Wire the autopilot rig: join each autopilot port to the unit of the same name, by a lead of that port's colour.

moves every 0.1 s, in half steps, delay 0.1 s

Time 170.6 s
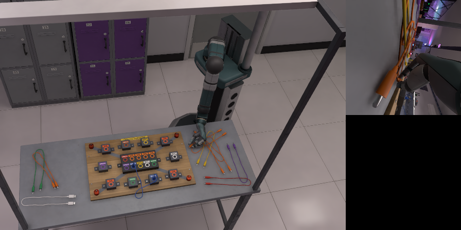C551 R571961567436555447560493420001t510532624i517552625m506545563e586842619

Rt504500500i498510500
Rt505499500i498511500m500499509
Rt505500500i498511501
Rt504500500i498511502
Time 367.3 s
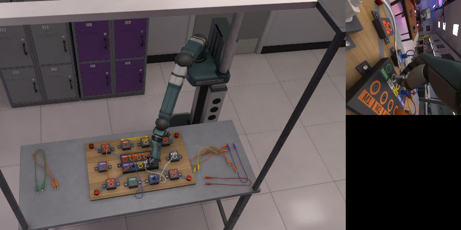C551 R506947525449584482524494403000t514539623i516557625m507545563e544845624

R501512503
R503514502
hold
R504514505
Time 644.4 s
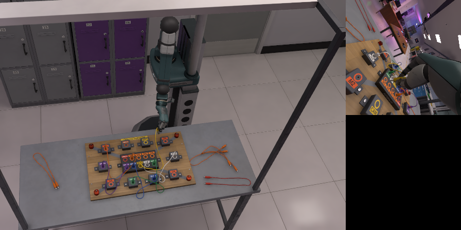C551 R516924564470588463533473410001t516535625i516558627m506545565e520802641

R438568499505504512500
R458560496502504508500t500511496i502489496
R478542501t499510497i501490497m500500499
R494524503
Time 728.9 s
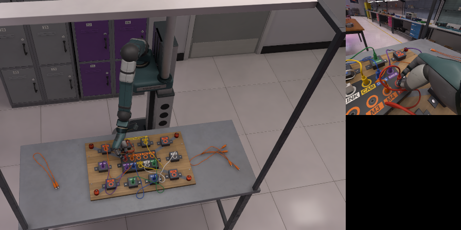C551 R472947531541583463431502428000t514535624i516556625m507545563e473824608

hold
Rt501515494i503485494
R500504500t501516494
R499502497i503484493
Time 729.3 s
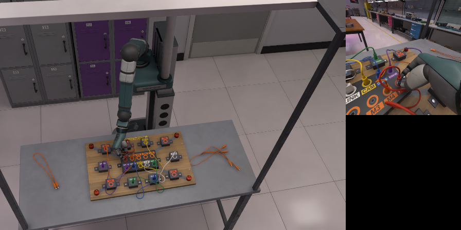C551 R472947531541583462431502428000t514535624i516556625m507545563e473824608

R501502498
R504502500
R505504503500498500500
R501504505
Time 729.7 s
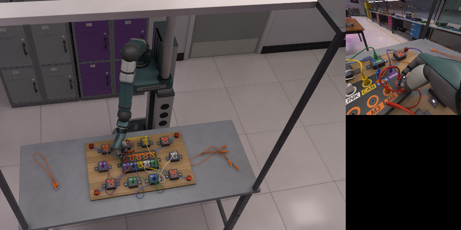C551 R473947531541583463431502428000t513536624i516556625m507545563e473824608

R497504505502500501500
R495506501
R497506498
R500506496
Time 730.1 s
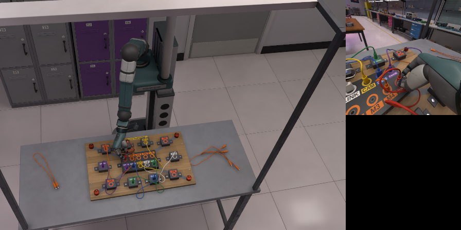C551 R472947532541584463431502428000t513535624i516555625m507545563e473824608

hold
R502506501
hold
hold
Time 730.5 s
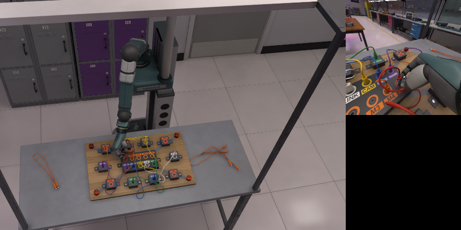C551 R473947531541583463431502428000t513535624i517555625m507545563e473824608

Ri502485494
hold
hold
Ri503486495
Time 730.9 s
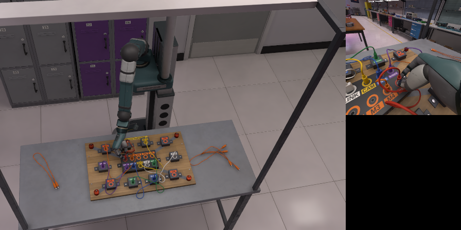C551 R473947531541583463431502428000t513535624i516555625m507545563e473824608

R500508500
hold
R500508500
R500508500
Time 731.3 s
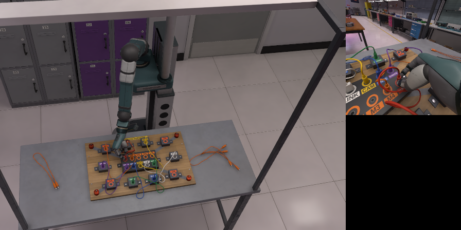C551 R473948531541583463431502428000t513536623i518556626m507545563e473824608

Rt503514495
hold
hold
R497508501t502513496i500487495
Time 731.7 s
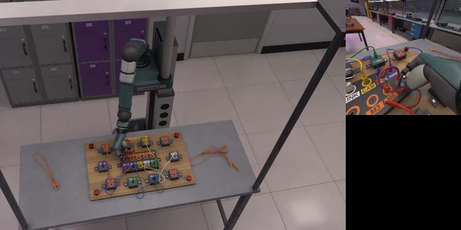C551 R473948531541583463431502428000t514536623i518556626m507545563e473824607

Ri500488495
Rt502512496
R499510502i501489496
hold
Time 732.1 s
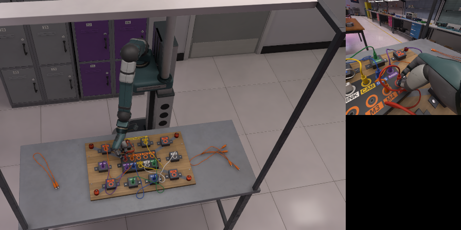C551 R472948531541583463431502428000t514536623i516556625m507545563e473824607

Rt502511496
Ri502489496
Rt501511497
Rt501513496i502487495
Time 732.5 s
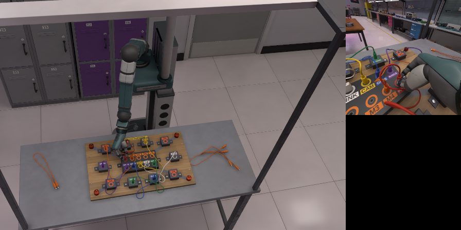C551 R472948531541583463431502428000t515536623i516556625m507545563e473824607

R500510504t501517494i503483493
R501510505
Ri503483493
hold
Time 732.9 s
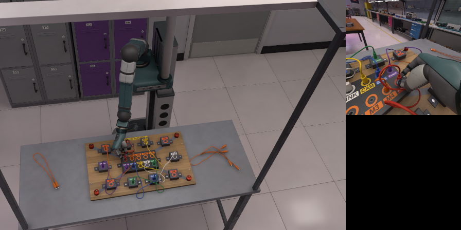C551 R472948532541583463431501428000t515536623i517556625m507545563e473824607

R501510503
hold
hold
hold
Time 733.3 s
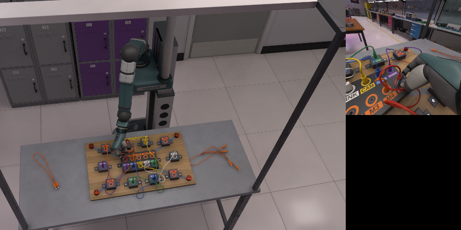C551 R472948532541583463431501428000t514536623i516556625m507545563e473824607

R503512502t501516495i503485494
hold
hold
R501512503t501515495
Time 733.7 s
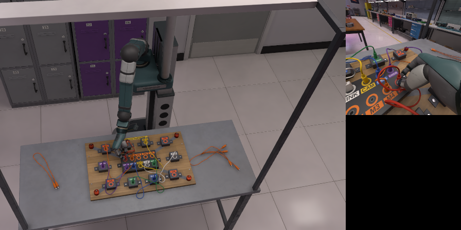C551 R472948532541583463431501428000t514536624i517556625m507545563e473825607

hold
Rt501514495i501486495
hold
hold
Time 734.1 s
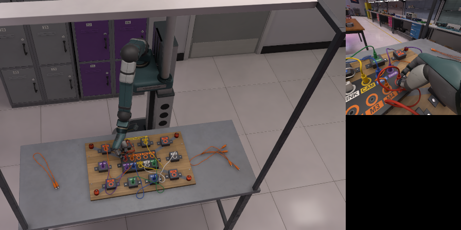C551 R472948532541583463431501428000t515536624i517556625m507545563e473825607

Ri502486495
R499514502t501513496
Ri502487495
Rt500513496
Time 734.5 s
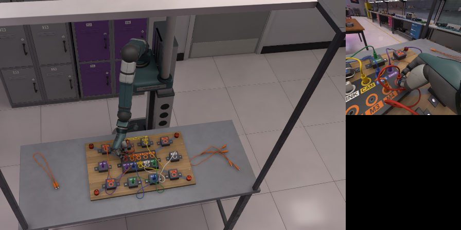C551 R472948532541583462431501428000t515536624i517556626m507545563e473825607

hold
hold
R502506501t500507498i500494498
R500498500t500501500i500500501
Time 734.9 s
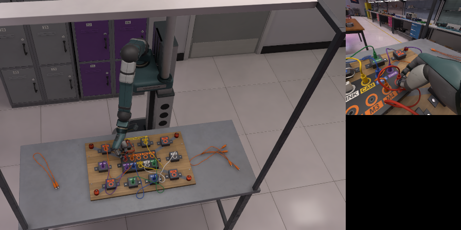C551 R472948532541583463431501428000t515536624i517556625m507545563e473825607

R500498500t500498500i500502500
Rt500496500i500504500
Rt501494500i500507499m500500502
Rt501494500i499507499m500497504
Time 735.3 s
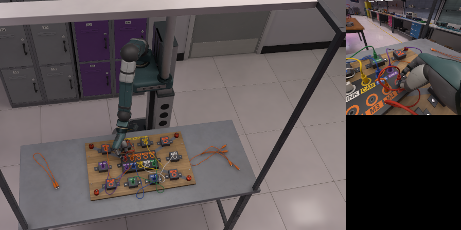C551 R472948532541584463431502428004t514533624i517559626m507545563e473824608

Rt501498500i499504499m500499507
Ri498501500
R500498500m499500506
R505494499m499500502
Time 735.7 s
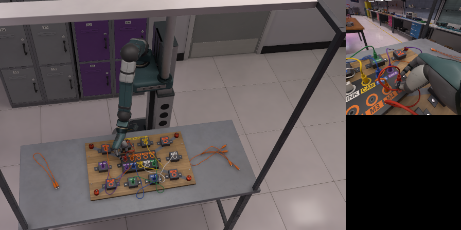C551 R472948532541584463431502428009t515529624i515565625m507543570e473824608

R508490498t500504500i500496500m500500504
R505490499498500499500i501495500m500501503
R503496499i501495500
R502500501500500500500t500503500i501495500
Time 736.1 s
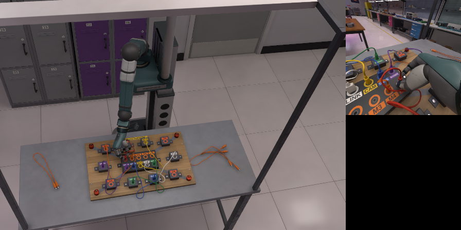C551 R473946531541583463431502428004t515533624i516561625m506543574e473823608

Rt500503500i500497500
Ri499500500
Rt500501500i500496499
Rt500506498i501491497m500500498
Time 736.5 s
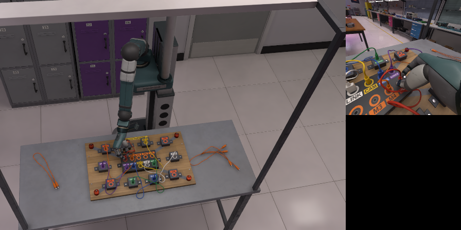C551 R474946531541583463431502428002t515534624i516560626m506544574e473823608

Rt501510496i503486495m500500497
R500500500t501512496i502487495m500500497
Rt501512496m500500497
Rm500500497
Rm500500497
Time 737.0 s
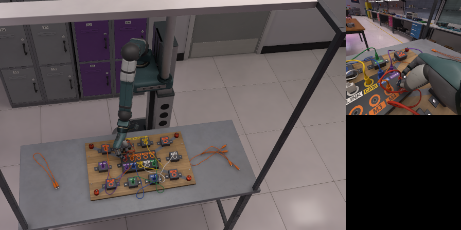C551 R474946531541583463431502428001t515535624i516557625m506544570e473823608

Rm500500497
hold
Rt502515495i503485495m500500497
R499502502t504525490i505476489m500500497
R499506502t504530486i506471485m500500497
R499508502t504530486m500500497
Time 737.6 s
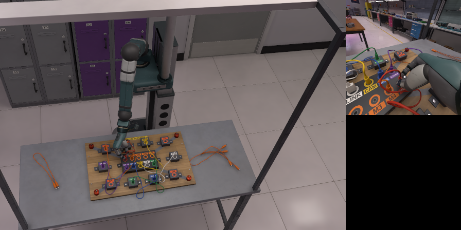C551 R473946531541583463431502428000t515535624i516556625m506544566e473823608

R499512502i506471485m500501498
R499514502
R501516503
R502520504
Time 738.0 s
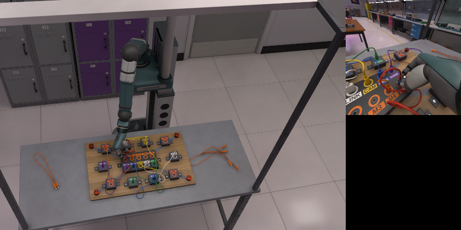C551 R473947531541583462431501428000t516536624i516556625m506545563e473824608

R501522505
hold
R499520506
hold
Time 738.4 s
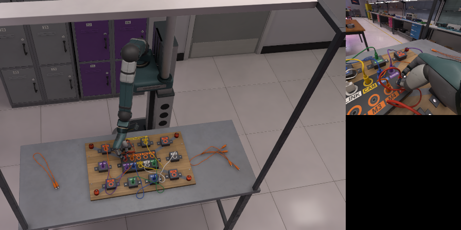C551 R473948531541583462431501428000t517536623i516556625m506545563e473824607

R501512503
R502512504
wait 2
R503514502
hold
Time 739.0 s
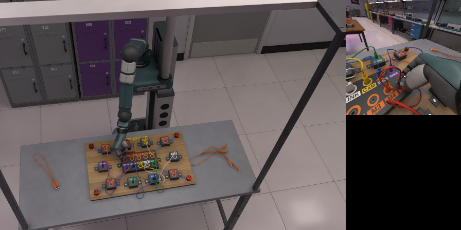C551 R473948531541583462431501428000t517536623i516557625m506545563e473825607

R505516503
hold
R505518503
R504518505
R501518505
hold
R502518504
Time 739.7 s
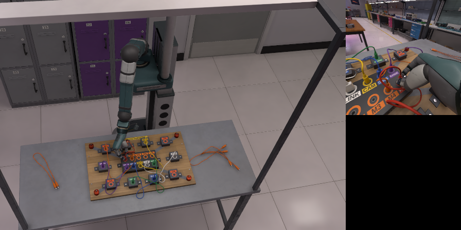C551 R473948531541583462431501428000t517537623i516557625m506545563e473825607

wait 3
R501520503
R502520501
R501520498
hold
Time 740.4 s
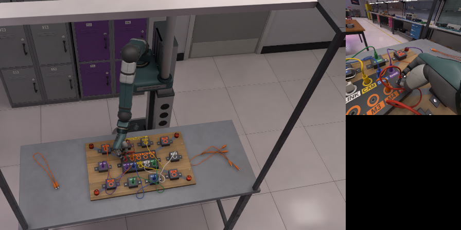C551 R473948531541583462431501428000t517537623i516557625m506545563e473825607

R498520499
R499520502
R501520505
R503520506
R507520509
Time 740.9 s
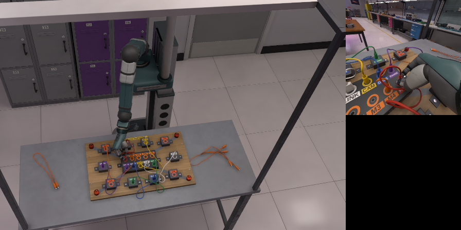C551 R473948531541583462431501428000t518536623i516556625m506545563e473825607

hold
R504520505
R502520504
R503520502
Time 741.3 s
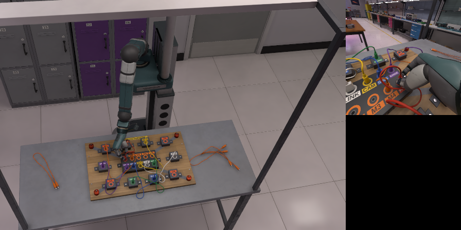C551 R473948531541583462431501428000t518537623i516557625m506545563e473825607

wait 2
R503520502
hold
R503522499
hold
R499522497
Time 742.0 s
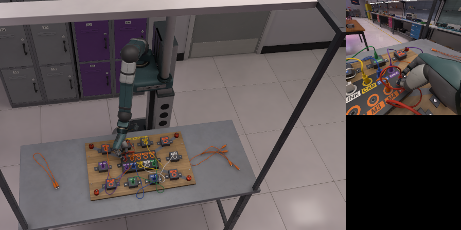C551 R473948531541583462431501428000t518537623i516557625m506545563e473825607

hold
R500522500
R502522504
R503522506
R505522507
R506522506
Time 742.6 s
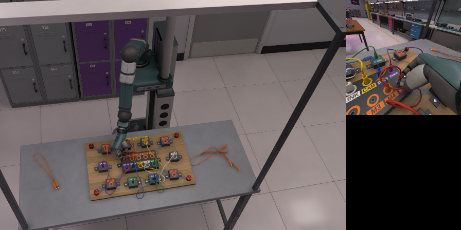C551 R473948531541583462431501428000t518536623i516556625m506545563e473825607

hold
R503522502
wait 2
R503516502t502530486i506469483m500500499
R503510502t501524490i505475488
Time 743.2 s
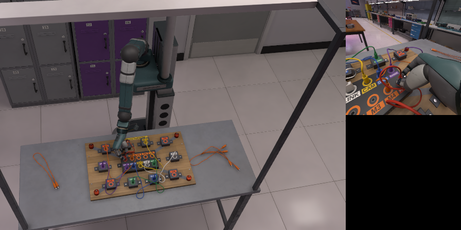C551 R473948531541583462431501428000t518536623i516556625m506545563e473825607

R503504499t500508497i501491497m500499500
R503500499t500499500i500501500m500500501
R502500501t501497500i500503500
Rt501495500i500504500
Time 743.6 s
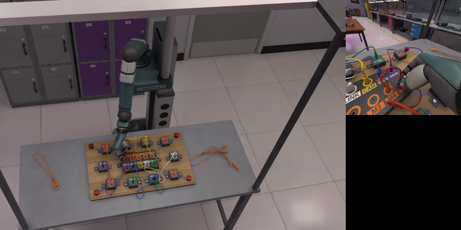C551 R473948531541583463431502428001t517535623i516558625m507545563e473824607

hold
R500500500t500498500
Ri500502500m500500501
Rt499499501m500499505
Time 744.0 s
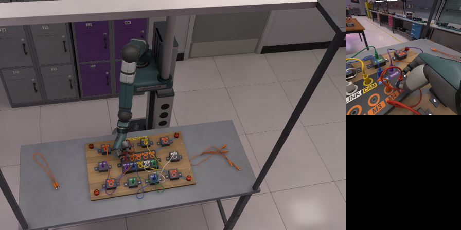C551 R473948531541583463431502428007t517531623i516562625m507545564e473824607

Rt498499501i499502500m500500504
Rm500499506
R500496500t499499500m500501504
R500490500m500500502
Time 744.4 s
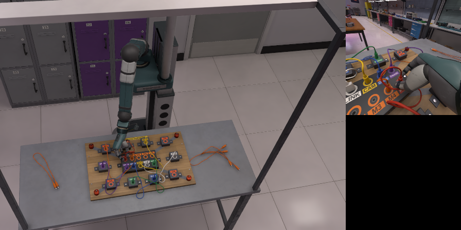C551 R473948531541583463431502428009t516530624i515564625m507544569e473824607

R501484503m500500502
R501482503
R502486501m500500502
Rm499500502
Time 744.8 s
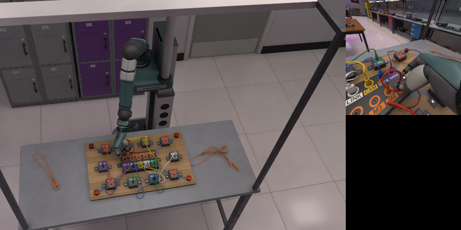C551 R473945531541583463431502428010t516529624i515564625m507544572e473822609

hold
R500500500t500504500i501495500m500499502
hold
Ri500495500
Rt499504500i500495500
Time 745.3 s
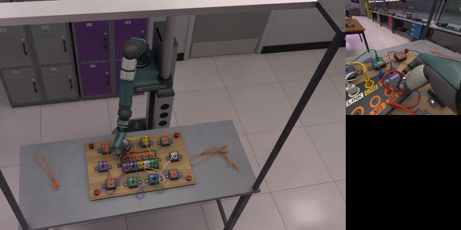C551 R473944531541583463431502428005t516532624i516561626m506543574e474821610

Ri500495500
Rt500503500i501494500
Rt500504500i500499499
Rt500504500i500500499
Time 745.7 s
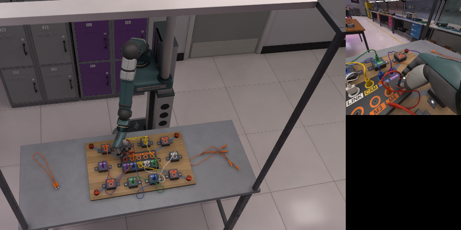C551 R473944531541583463431502428000t515535624i516557626m507543574e474821609

Rt500504500
Rt500504500
Rt500502499i501495499m500500499
Rt501507497i502490497m500500497
Rt501511496i502486496
Rt501513495i502485494m500500497
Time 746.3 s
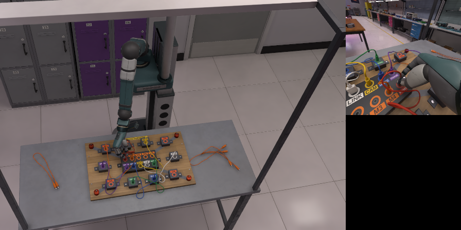C551 R473944531541583463431502428000t515539624i516556625m507543573e474821609

R499504502t502516494i503482493m500500497
R501508503t502517493m500500497
R501512503m500500497
R501516503i503482492m500500497
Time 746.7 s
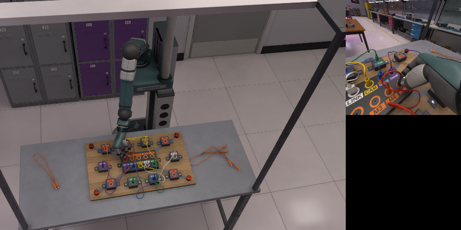C551 R473945531541583463431502428000t516540624i517555626m507543569e474822609

R499518502t501516494m500500497
R500520500
Rm500500497
R503516502
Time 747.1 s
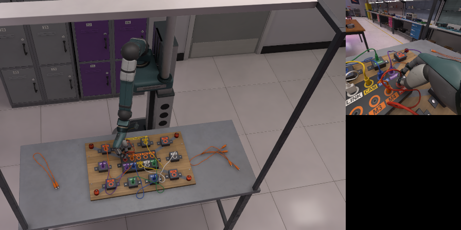C551 R473946531541583462431501428000t518540624i521554625m507543566e473823609

R502516504
R501516505m500501498
R500516504
R498516503
R499516502
hold
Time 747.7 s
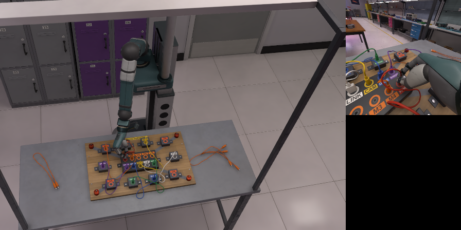C551 R473946532541583462431501428000t518541623i522554625m507545563e473823608

hold
R500510500t500524489i499475487m500500501
R500506500t501528485i500470483
R500504500t500520491i500477488m500500503
R499500502t499502498i499494497m500499507
